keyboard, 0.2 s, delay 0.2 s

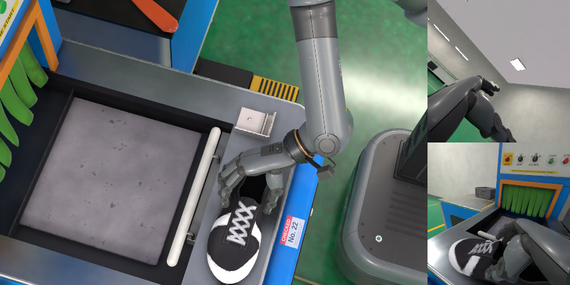R 96 1268 457, -21 84 -51, -97 -13 18, 63, tips 17 7 124, 27 87 125, 6 85 125, -16 86 122. L 620 1021 136, -98 -15 -9, -15 40 90, 96, tips 17 13 122, 29 -106 124, 6 -107 125, -18 -107 121. Camera 2185, 2 91 42, 100 -3 0

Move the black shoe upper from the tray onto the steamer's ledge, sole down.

R> r3 z16 thumb 0 -3 1 index 0 6 0 middle 0 6 0 ring 0 7 0
